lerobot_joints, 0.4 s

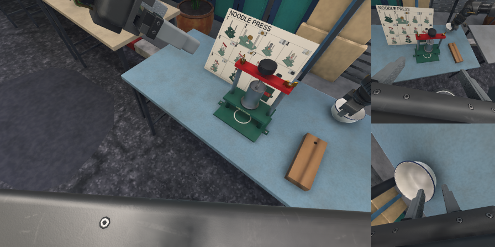R joints 90 57 -120 69 -54 -10 68, 570 -633 91, 22 -30 -93, -56 74 -37, 35. L joints 122 36 -70 138 -62 5 -30, 401 41 512, 38 -67 -64, -86 -50 1, 110. Torso joints 708. Base. Camera 118 4 669, 52 3 -85, 6 -100 0
{"right_j1.pos": 90.5, "right_j2.pos": 57.0, "right_j3.pos": -119.8, "right_j4.pos": 68.9, "right_j5.pos": -54.2, "right_j6.pos": -10.0, "right_j7.pos": 67.7, "right_grip.pos": 32, "left_j1.pos": 121.6, "left_j2.pos": 35.8, "left_j3.pos": -70.4, "left_j4.pos": 137.6, "left_j5.pos": -62.0, "left_j6.pos": 5.0, "left_j7.pos": -29.7, "left_grip.pos": 100, "t1.pos": 708.3, "forward.pos": 0.0, "left.pos": 0.0, "turn_left.pos": 0.0}

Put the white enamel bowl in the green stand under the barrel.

{"right_j1.pos": 84.8, "right_j2.pos": 54.3, "right_j3.pos": -119.6, "right_j4.pos": 61.5, "right_j5.pos": -49.2, "right_j6.pos": -7.6, "right_j7.pos": 65.7, "right_grip.pos": 32, "left_j1.pos": 121.7, "left_j2.pos": 35.9, "left_j3.pos": -70.3, "left_j4.pos": 137.7, "left_j5.pos": -62.0, "left_j6.pos": 5.0, "left_j7.pos": -29.6, "left_grip.pos": 100, "t1.pos": 708.4, "forward.pos": 0.1, "left.pos": 0.0, "turn_left.pos": 0.0}
